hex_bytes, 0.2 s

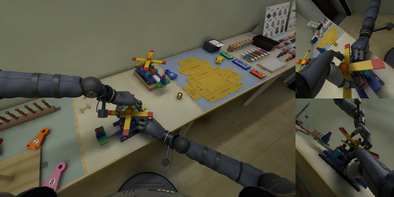R -43 594 271, -66 64 39, -56 -76 32, 9, tips 16 41 123, 24 64 126, 6 65 125, -10 41 62, -21 40 56. L -90 491 308, 0 100 0, -94 0 -34, 86, tips 17 4 124, 21 -97 125, 6 -97 126, -10 -40 66, -21 -39 60. Base. Head 0 52. Camera 623, 0 78 63, 100 0 0

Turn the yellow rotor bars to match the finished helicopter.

800800800800800800FFF8008008008008008008008008008008008008008008007FA7F47FF7FE802A9A2157F48017FF811809806800800800800800800800800800800800800800800
